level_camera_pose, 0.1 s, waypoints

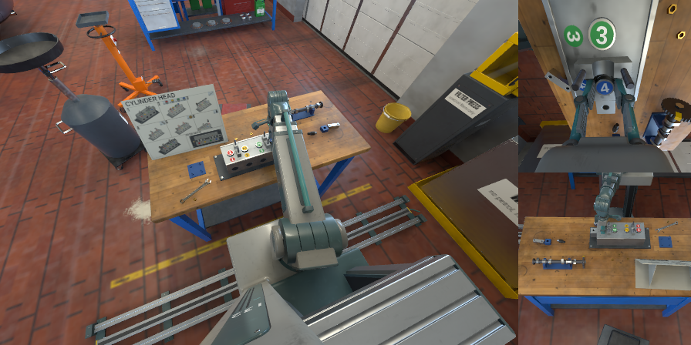R 69 671 582, 0 100 0, -35 0 94, 32. Base. Head -20 60. Camera 777, 0 87 50, 100 0 0
R517668396500600500465500594032 B500500500 E500500

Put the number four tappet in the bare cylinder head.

R517668396500600500465500594043
